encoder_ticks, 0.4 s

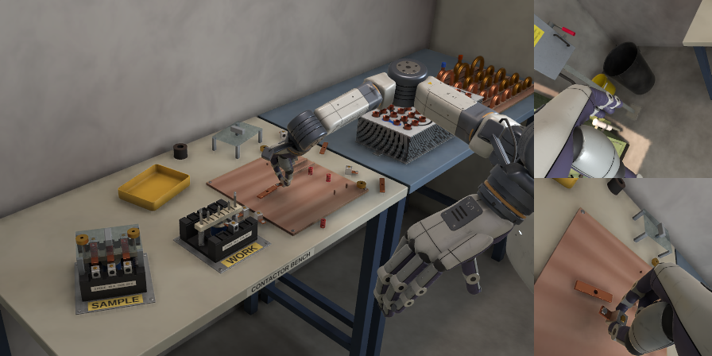R joints 109 64 -115 98 60 -96 94, 534 -486 58, -16 -10 -98, 41 -91 2, 3, tips 15 33 124, 16 59 125, 6 44 68, -10 40 60, -21 39 54. L joints 130 57 -84 87 91 -98 31, 526 337 390, 0 0 -100, -100 0 0, 96, tips 15 12 123, 21 -106 124, 4 -106 125, -13 -107 122, -28 -104 102. Torso joints 554. Base. Camera 836 895 904, -16 -84 -51, -99 17 3
3292,2779,741,3157,2735,953,3115,3,15,33,124,16,59,125,6,44,68,-10,40,60,-21,39,54,3523,2692,1094,3042,3085,928,2401,96,15,12,123,21,-106,124,4,-106,125,-13,-107,122,-28,-104,102,554,0,0,2048

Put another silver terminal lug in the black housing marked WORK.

3314,2747,787,3108,2754,1136,2837,0,16,46,120,18,48,120,6,44,64,-10,42,56,-21,41,52,3520,2696,1093,3049,3084,932,2403,96,15,12,123,21,-106,124,4,-106,125,-13,-107,122,-28,-104,102,557,0,0,2048
